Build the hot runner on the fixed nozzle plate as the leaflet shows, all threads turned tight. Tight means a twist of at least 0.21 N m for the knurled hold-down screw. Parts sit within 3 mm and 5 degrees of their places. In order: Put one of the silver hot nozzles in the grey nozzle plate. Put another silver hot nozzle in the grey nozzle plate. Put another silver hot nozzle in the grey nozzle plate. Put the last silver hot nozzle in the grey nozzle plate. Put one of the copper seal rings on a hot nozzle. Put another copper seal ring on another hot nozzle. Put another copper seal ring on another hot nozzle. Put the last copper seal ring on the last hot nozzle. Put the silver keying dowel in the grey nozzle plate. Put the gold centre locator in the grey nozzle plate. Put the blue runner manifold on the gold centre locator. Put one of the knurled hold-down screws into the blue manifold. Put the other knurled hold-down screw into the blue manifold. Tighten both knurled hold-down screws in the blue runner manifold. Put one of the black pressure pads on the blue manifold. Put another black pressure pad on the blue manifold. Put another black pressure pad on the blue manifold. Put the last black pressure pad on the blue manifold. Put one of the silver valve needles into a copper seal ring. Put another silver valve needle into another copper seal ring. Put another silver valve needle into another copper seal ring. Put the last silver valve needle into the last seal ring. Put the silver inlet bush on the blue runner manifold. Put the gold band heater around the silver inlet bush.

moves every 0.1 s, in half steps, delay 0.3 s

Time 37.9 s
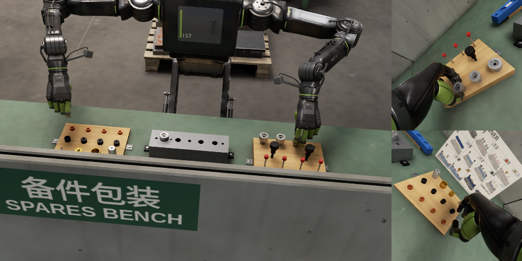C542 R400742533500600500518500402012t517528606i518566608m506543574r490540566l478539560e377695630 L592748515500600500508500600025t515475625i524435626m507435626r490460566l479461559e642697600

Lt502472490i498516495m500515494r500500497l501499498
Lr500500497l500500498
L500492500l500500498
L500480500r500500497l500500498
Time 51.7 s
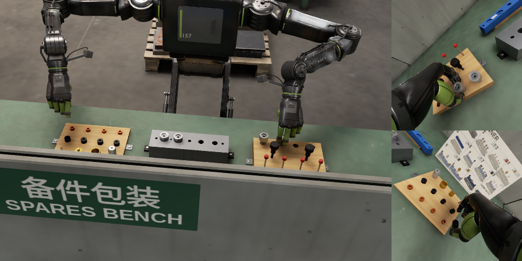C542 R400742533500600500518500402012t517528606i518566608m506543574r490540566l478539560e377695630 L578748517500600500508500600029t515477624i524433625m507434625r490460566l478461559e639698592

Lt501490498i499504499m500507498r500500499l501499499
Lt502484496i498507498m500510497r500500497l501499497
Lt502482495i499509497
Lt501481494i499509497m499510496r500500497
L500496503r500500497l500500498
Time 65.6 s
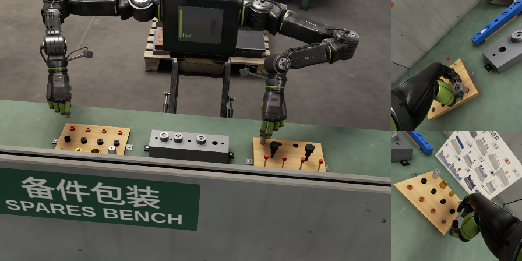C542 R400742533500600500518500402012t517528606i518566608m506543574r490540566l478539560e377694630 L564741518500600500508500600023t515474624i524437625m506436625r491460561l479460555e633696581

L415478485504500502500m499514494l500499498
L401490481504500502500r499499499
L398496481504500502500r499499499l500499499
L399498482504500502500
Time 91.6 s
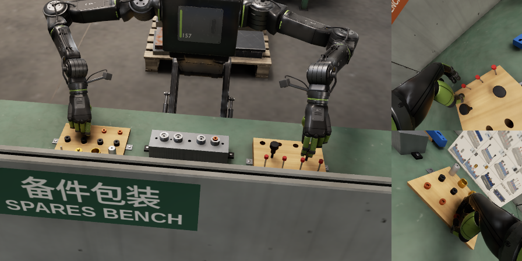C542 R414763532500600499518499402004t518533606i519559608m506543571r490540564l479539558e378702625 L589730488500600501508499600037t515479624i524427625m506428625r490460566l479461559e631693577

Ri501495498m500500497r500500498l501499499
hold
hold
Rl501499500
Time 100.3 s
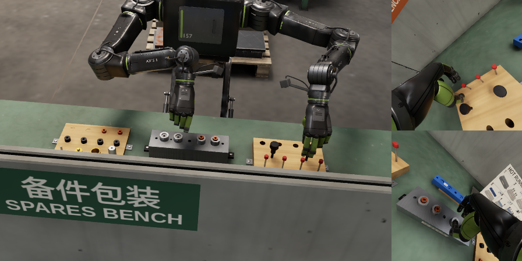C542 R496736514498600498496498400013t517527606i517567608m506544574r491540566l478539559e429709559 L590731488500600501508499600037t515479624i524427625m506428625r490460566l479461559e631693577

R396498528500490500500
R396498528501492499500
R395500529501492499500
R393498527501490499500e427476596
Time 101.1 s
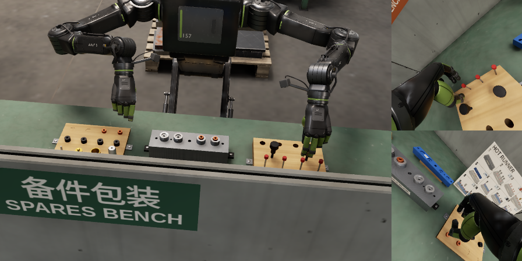C542 R450736525499600498511499401013t517527606i517567608m506544574r491540566l478539559e389707592 L589731488500600501508499600037t515479624i524427625m506428625r490460566l479461559e631693577

R438532517
R468552509
R487558503
R499556501
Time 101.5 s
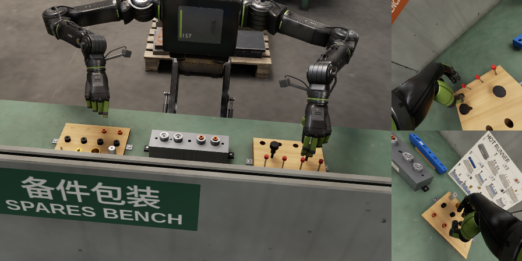C542 R430739531500600499517499402013t517527606i517567608m506544574r491540566l478539559e380702614 L589730488500600500508500600037t515479624i524427625m506428625r490460566l479461559e631693577

R501554501500500500500
R501548504
R500536503
R501522501
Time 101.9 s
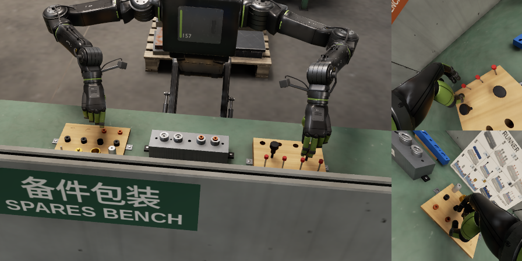C542 R427752531500600499518499402013t517527606i517567608m506544574r491540566l478539559e379703618 L589730488500600501508499600037t515479624i524427625m506428625r490460566l479461559e631693577

R501508501
hold
hold
hold
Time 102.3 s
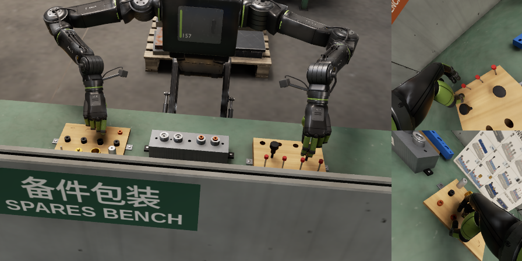C542 R427759531500600499518499402013t517527606i517567608m506544574r491540566l478539559e379705618 L589730488500600501508499600037t515479624i524427625m506428625r490460566l479461559e631693577

hold
hold
R501498501
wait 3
R501506501t500501500i500499500
R501512501
R501514501
R499514501
R499508501
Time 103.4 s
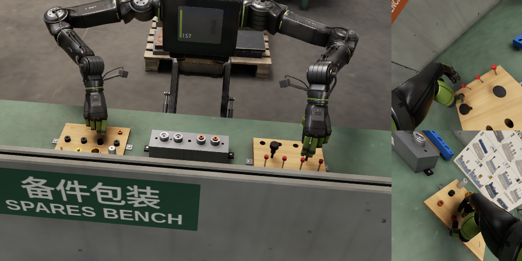C542 R428759531500600499518499402013t517527606i517567608m506544574r491540566l478539559e379705618 L589730488500600501508499600037t515479624i524427625m506428625r490460566l479461559e631693577

hold
R501498501
hold
Rt500504500i501495500
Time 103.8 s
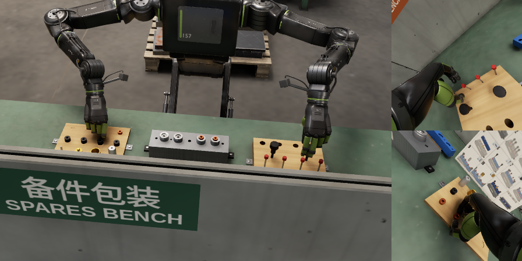C542 R428762531500600499518499402012t517528606i517566608m506544574r491540566l478539559e380706618 L589730488500600501508499600037t515479624i524427625m506428625r490460566l479461559e631693577

hold
Rt500504500i501495500
Rt500503500i500495500
Ri500495500
Rt500498499i500499499
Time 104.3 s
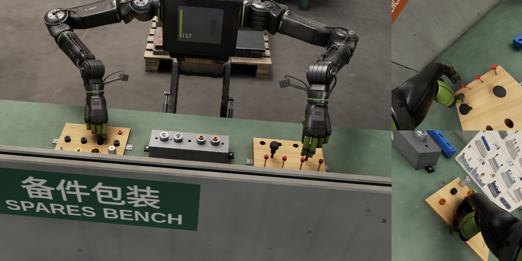C542 R428763531500600499518499402007t517531607i518562608m506544574r491540566l478539559e380706618 L589730488500600501508499600037t515479624i524427625m506428625r490460566l479461559e631693577

Rt500500498i500498498m500500498r499501499l501501499
Rt501503497i501497497m500500497r500500497l501501497
Rm500500497
Rt501504499i501496499m500500497r500500497
Rm500500497r500500497l500500498
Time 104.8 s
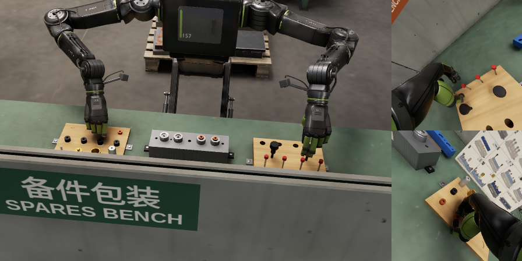C542 R428762531500600499518499402006t517531606i518559608m507544574r490540566l479539559e380706618 L589730488500600501508499600037t515479624i524427625m506428625r490460566l479461559e631693577

Rt499503499m500500497r500500497l500500498
Ri500495498m500500497r500500497l500500498
Rl501499499
Rm500500498
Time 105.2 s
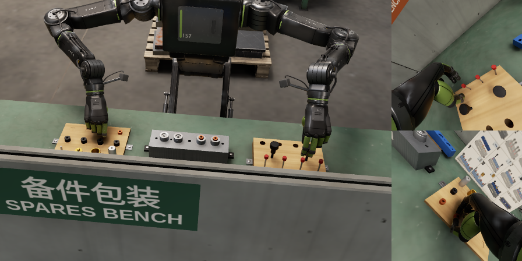C542 R428763531500600499518499402004t518533606i519559608m507544570r490540562l479540556e380706618 L589730488500600501508499600037t515479624i524427625m506428625r490460566l479461559e631693577

hold
hold
hold
hold
hold
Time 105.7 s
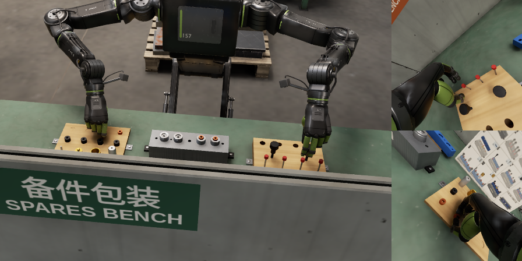C542 R428762531500600499518499402004t518533606i518559608m507544566r491540559l479539554e380706618 L589730488500600501508499600037t515479624i524427625m506428625r490460566l479461559e631693577

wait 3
R500486503
R500472503
R500454500
R501438501
R501428501
R507428499
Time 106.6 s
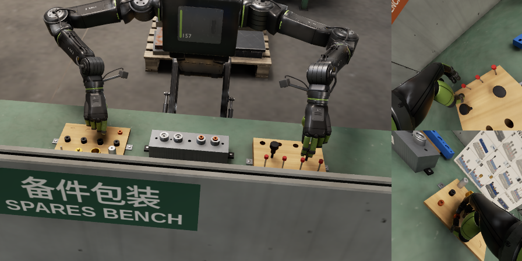C542 R428759531500600499518499402004t518533606i518559608m507544566r491540559l479539554e379706618 L589730488500600501508499600037t515479624i524427625m506428625r490460566l479461559e631693577

R530438492501504499500e506494465
R558452484500508500500
R581472477500510500500
R594490473500510500500
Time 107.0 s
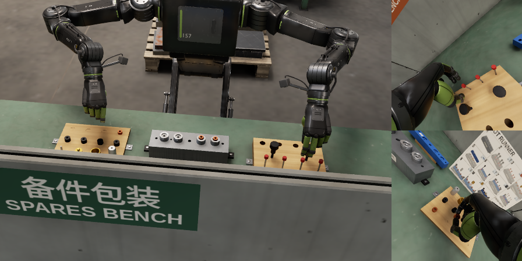C542 R429744531500600499517499401004t518533606i518559608m507544566r491540559l479539554e379703617 L589730488500600500508499600037t515479624i524427625m506428625r490460566l479461559e631693577

R598496472501510501500
R598498472499512501500
R597498473499512501500
R598498475500510500500e574510411
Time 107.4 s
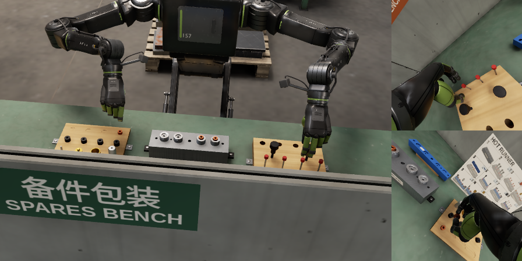C542 R447739525500600499510499400004t518533606i518559608m507544566r491540559l479539554e385707600 L589730488500600501508499600037t515479624i524427625m506428625r490460566l479461559e631693577

R597498473499510501500e579502417
R597498473499512501500
R597498473500512500500
R589500474499510499500
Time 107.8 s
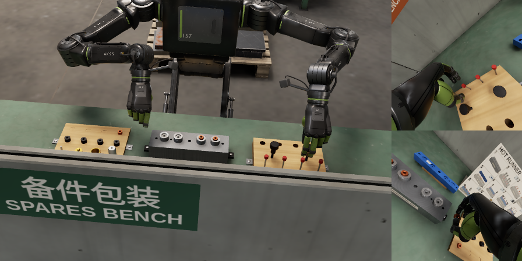C542 R469739519500600499501499400004t518533606i518559608m507544566r491540559l479539554e400711579 L589730488500600501508499600037t515479624i524427625m506428625r490460566l479461559e631693577

R565512483497508500500
R537524491
R516526497
R503518500
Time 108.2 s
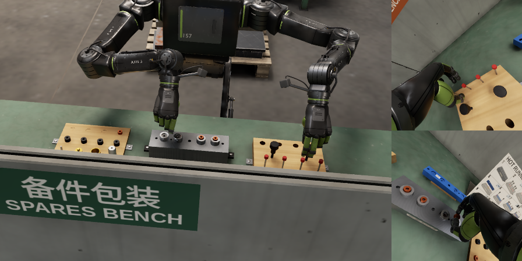C542 R489740513499600499493499400004t518533606i518559608m507544566r491540559l479539554e419712565 L590731488500600501508499600037t515479624i524427625m506428625r490460566l479461559e631693577

R497508503
hold
hold
hold
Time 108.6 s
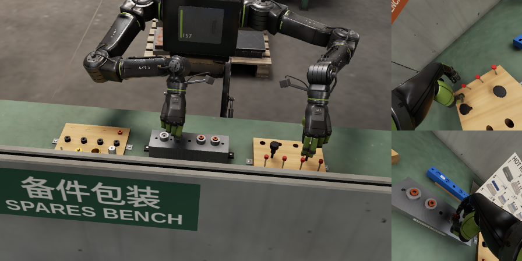C542 R493744512499600499492499400004t518533606i518559608m507544566r491540559l479539554e424714563 L589730488500600501508499600037t515479624i524427625m506428625r490460566l479461559e631693577

hold
R497498503
hold
R497498503
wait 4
R499498501500502500500
hold
R499498501500500500500
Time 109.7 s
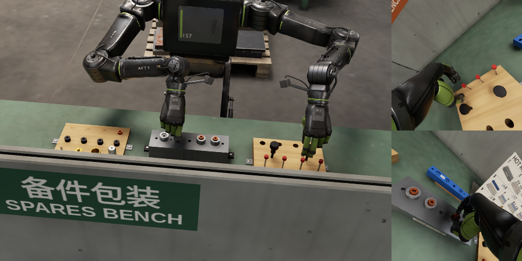C542 R492745512499600499492498400004t518533606i518559608m507544566r491540559l479539554e424715563 L590730488500600501508499600037t515479624i524427625m506428625r490460566l479461559e631693577

hold
R499502501499500501500
R499508501496500501500
R499508501
R497504503
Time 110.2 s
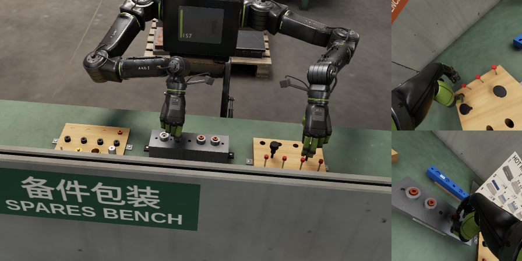C542 R492745512499600499491499400004t518533606i518559608m507544566r491540559l479539554e424715563 L590730488500600501508499600037t515479624i524427625m506428625r490460566l479461559e631693577

R497502503
R500502503
R500502503
R499504501
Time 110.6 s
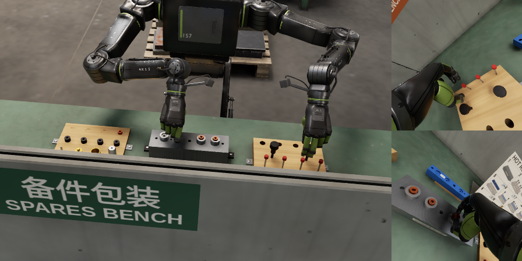C542 R492747512498600497491497400004t518533606i518559608m507544566r491540559l479539554e424716563 L590730488500600501508499600037t515479624i524427625m506428625r490460566l479461559e631693577

hold
Ri501495498l500499501
Rt500502499i501497499
hold
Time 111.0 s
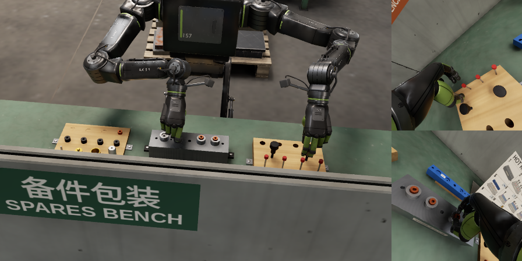C542 R493747512498600497491497400004t518533606i518559608m507544566r491540559l479539554e424716563 L590730488500600500508500600037t515479624i524427625m506428625r490460566l479461559e631693577

hold
Ri500497499
Rt500501499i500498499
Rt500501500i500499500
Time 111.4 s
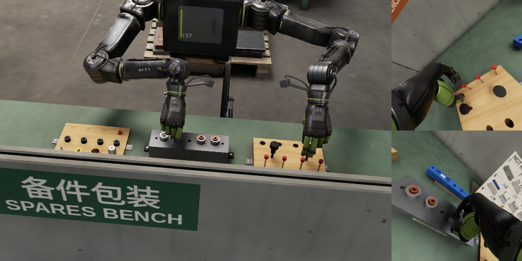C542 R492747512498600497491497400004t518533606i519559608m507544566r490540559l479538555e424716563 L590730488500600501508499600037t515479624i524427625m506428625r490460566l479461559e631693577

R497500503t500498500i500502500
Rt500496501i500504500
Rt500493501i500507500m500500501r500500501l500500501
Rt500493501i499507500m500500504r500500502l500501503
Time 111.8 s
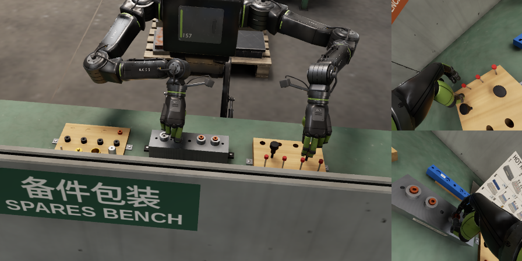C542 R493747512498600497491497400004t518533606i518559608m507544566r490540559l479538555e424716563 L590730488500600501508499600037t515479624i524427625m506428625r490460566l479461559e631693577

Ri498506500m500500506
Rt499496500i499502500m500500506r500500502l500501503
Rr500500502
Ri500498500r500500502
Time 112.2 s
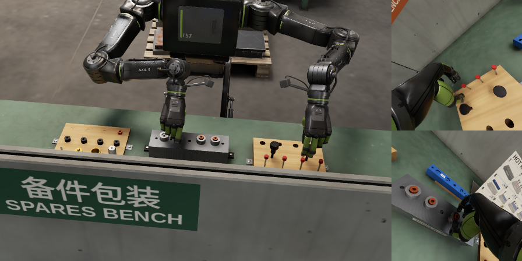C542 R492747512498600497491497400014t518527606i518567608m507544569r491540561l479538557e424716563 L590730488500600501508499600037t515479624i524427625m506428625r490460566l479461559e631693577

Rt500501501r500500502l500500501
Rt500503500i500499500m500500501r500500502
R499492501
R499480501r500500502
R494464502e499476493
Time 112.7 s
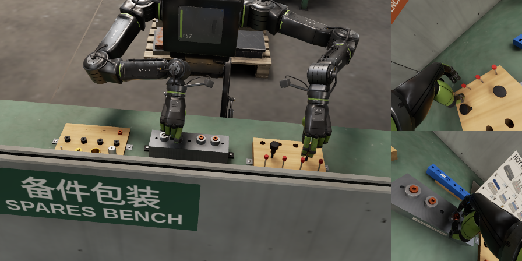C542 R492748512498600497491497400016t517524606i517567608m507544573r491540564l478539559e424716564 L590730488500600501508499600037t515479624i524427625m506428625r490460566l479461559e631693577

R485446508500498500500
R462444515500494500500
R430468527501490499500
R403490535501486499500
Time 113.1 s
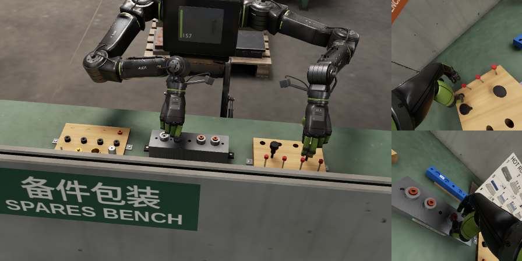C542 R492745512498600497491497400014t517527606i517567608m507544574r491540565l478539559e424714563 L590730488500600501508499600037t515479624i524427625m506428625r490460566l479461559e631693577

R394498540501484499500
R394498540503484500500
R396500539503484500500e412484594
R397500538501484499500e420480603
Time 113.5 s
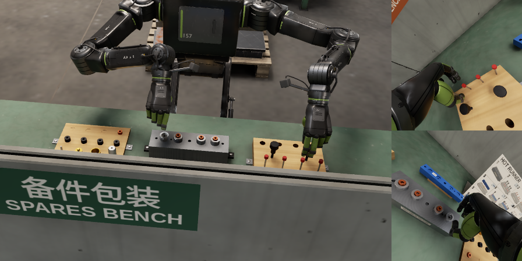C542 R478737517499600497498497400013t517527606i517567608m507544574r491540566l478539559e410711570 L590730488500600501508499600037t515479624i524427625m506428625r490460566l479461559e631693577

R400502538503484497500e428480609
R413514534503486497500e447480597
R440536523501492499500
R468552512
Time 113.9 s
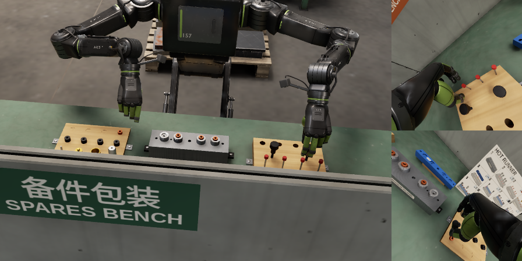C542 R455737525499600498511498401013t517527606i517567608m507544574r491540566l478539559e390708591 L589730488500600501508499600037t515479624i524427625m506428625r490460566l479461559e631693577

R488558505
R497556503
R500554503
R500548503
